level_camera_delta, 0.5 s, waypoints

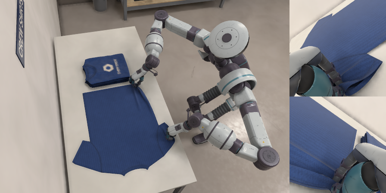R 24 1488 1155, -2 100 -1, -96 -2 -28, 0, tips 25 54 150, 31 73 155, 7 71 154. L 280 1488 710, 0 100 0, 96 0 27, 0, tips 21 -56 150, 30 -71 155, 6 -66 152. Base. Camera 1509, 5 82 57, 100 -6 0

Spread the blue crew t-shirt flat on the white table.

R499495500501500499500t501525488i498476490m500491495 L494480497500500500500t504474487i499523490m501508496 B500500500
